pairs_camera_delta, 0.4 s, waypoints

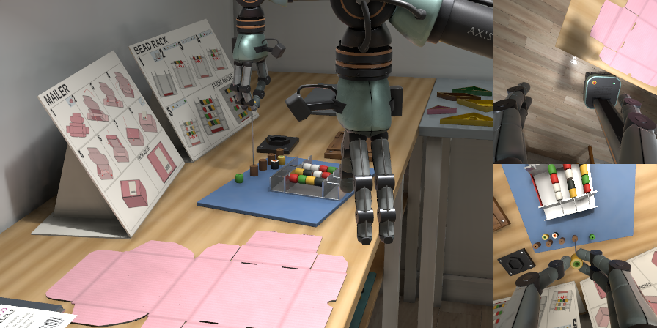R 13 -131 1727, 2 95 32, -59 27 -76, 7, tips 0 -13 145, 12 11 146, -12 11 147. L 128 44 918, 2 95 32, -8 -32 95, 126, tips 0 75 145, 12 -74 147, -12 -74 147. Base. Camera 599, -2 -95 -32

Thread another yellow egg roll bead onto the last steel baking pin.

R: position x=+1 y=+22 z=+7 rotation rx=+0.1 ry=+0.0 rz=+0.1 grip=-7 thumb thumb_x=+0 thumb_y=+7 thumb_z=-3 index index_x=+0 index_y=-5 index_z=-2 middle middle_x=+0 middle_y=-7 middle_z=-3 | L: position x=+0 y=+0 z=+0 | base forward=+0 left=+0 turn_left=+0.0
